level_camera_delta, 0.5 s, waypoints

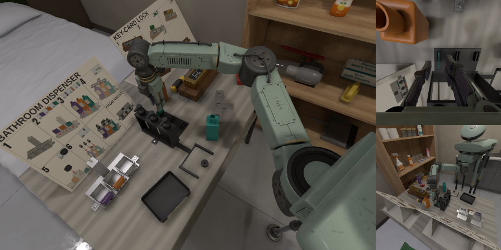R -185 644 541, 1 100 0, 84 0 -55, 32. Base. Camera 1509, -7 83 55, 100 9 0

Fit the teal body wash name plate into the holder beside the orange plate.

R494500490 B500500500
